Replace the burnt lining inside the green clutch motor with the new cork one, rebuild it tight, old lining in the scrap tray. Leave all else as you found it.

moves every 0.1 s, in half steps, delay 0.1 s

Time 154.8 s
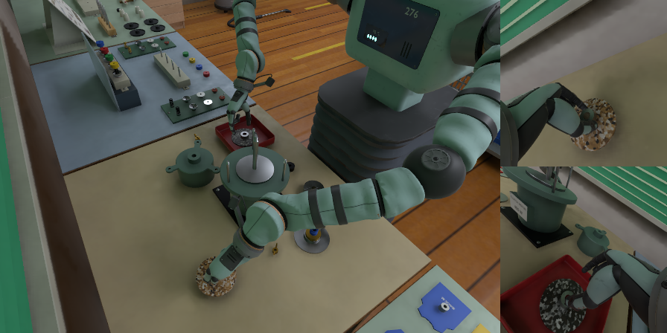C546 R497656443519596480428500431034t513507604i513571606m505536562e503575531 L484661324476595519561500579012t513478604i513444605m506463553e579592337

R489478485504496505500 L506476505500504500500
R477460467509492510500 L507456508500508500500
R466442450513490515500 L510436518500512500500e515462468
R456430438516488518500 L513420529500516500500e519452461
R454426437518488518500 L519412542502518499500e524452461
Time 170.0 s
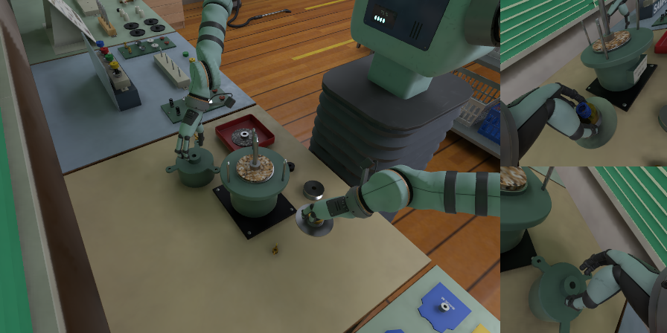C546 R464645406500600500447500416052t513507604i520572606m505572605e490565489 L541645352493595531598500521021t511484604i520438606m506463553e627573315

L481390518e479432487
L476394524t508471490i495530488e474434491
L469396528
L460402535t509470490
L452410542i503528491
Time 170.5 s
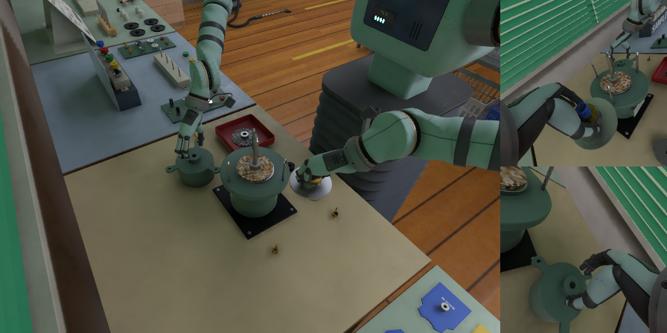C546 R464645406500600500447500416052t513507604i520572606m505572605e490565489 L534617358493595532598500521021t517484605i512438605m506462553e622555312

L440424550
L431442556t499470490
L425462563t497471490
L424486565
L435500555
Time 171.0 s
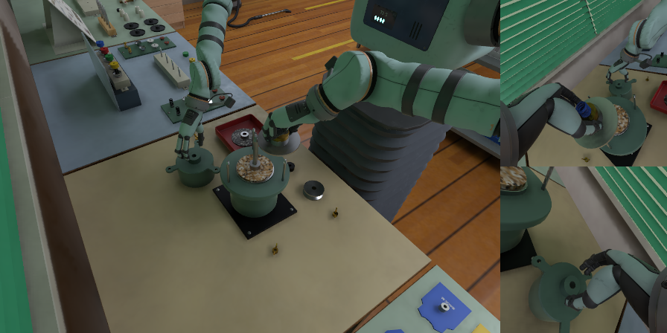C546 R464645406500600500446500416052t513507604i520572606m505572605e490565489 L516602373493595532598500521021t520483604i511437605m506462553e602549316

L453508539t497472491i505529490
L476506524
L492502509
hold
L504496499t498472490i505530489
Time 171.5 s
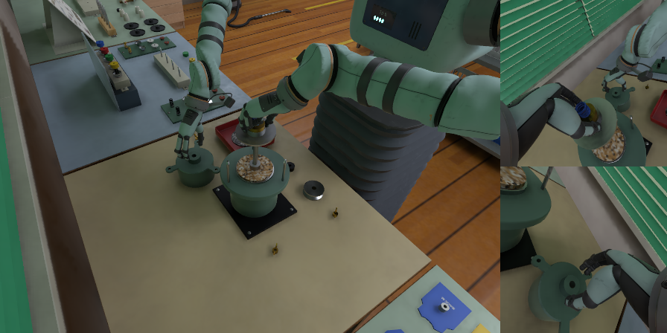C546 R464645406500600500447500416052t513507604i520572606m505572605e490565489 L506604381493595532598500521021t517483605i511437605m506462553e588552323

hold
hold
hold
L504498501
hold
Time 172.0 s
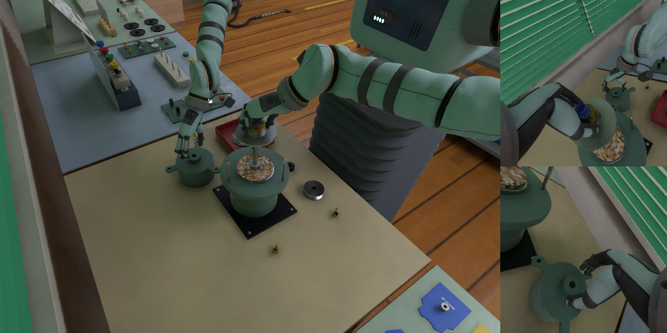C546 R464645406500600500446500416052t513507604i520572606m505572605e490565489 L506604380493595532598500521022t513484604i512438605m506462553e588552323

hold
hold
L502502501496500501500
L502510501494500502500
L502520501496500501500
L502530501e494518506
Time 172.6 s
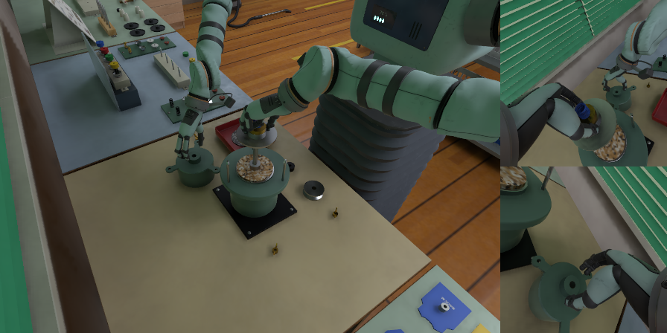C546 R464645406500600500446500416052t513507604i520572606m505572605e490565489 L506606380492595530598501521022t513484604i512438605m506462553e588553323

L502536501e495520506
L502538499
L502538499
L504536501
L504536501t501470490i505529490
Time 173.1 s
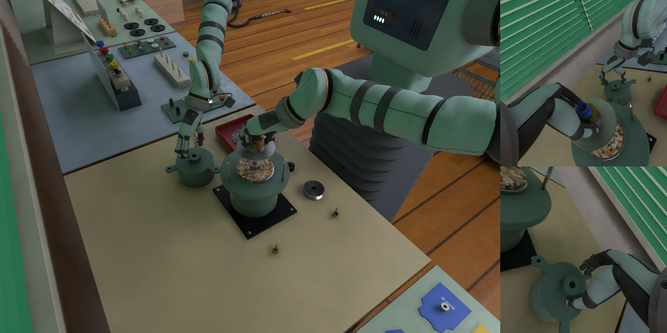C546 R464645406500600500447500416052t513507604i520572606m505572605e490565489 L506616380492595529598501521022t513484604i512438605m506462553e588560324

L502536501
L502534501
L502526499t507472491
L502512499t513472491i492527489
hold
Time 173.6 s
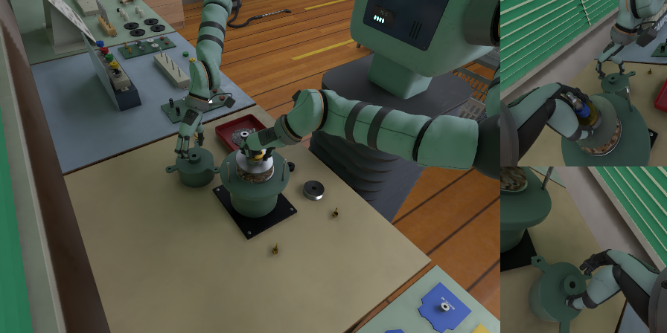C546 R464645406500600500447500416052t513507604i520572606m505572605e490565489 L506627380492595529598501521017t504481603i526440605m506462553e588567326

Lt516472491i489528488
Lt517472491i486528488
L502496501t518472490i488529486
Lt517470489i495530487
Lt510469489i500529489
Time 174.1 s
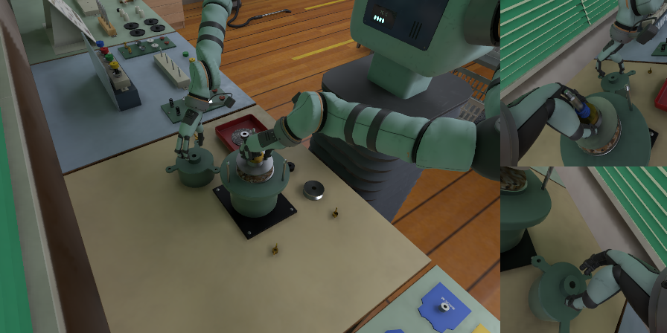C546 R464645406500600500447500416052t513507604i520572606m505572605e490565489 L506627380492595529598501521022t513484605i517438606m506462553e588568326

L502498501496500495500t502469490i503526491
L502500499493500492500t495470490
L502502499
L501504502498500499500t493471491
L502508501
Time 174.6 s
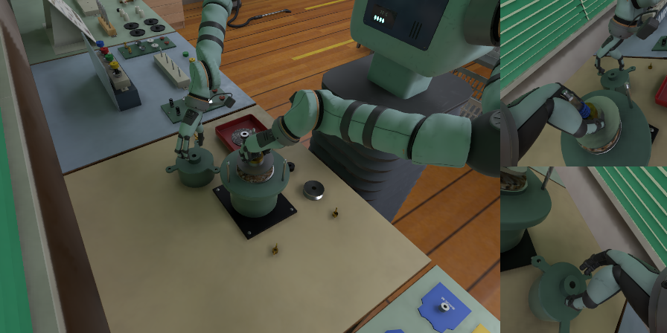C546 R464645406500600500447500416052t513507604i520572606m505572605e490565489 L506628380496596526598498521021t524484604i513439605m506462553e586567327

L502512499t494470490i503528490
L502496499
L502496499t493470490
hold
hold
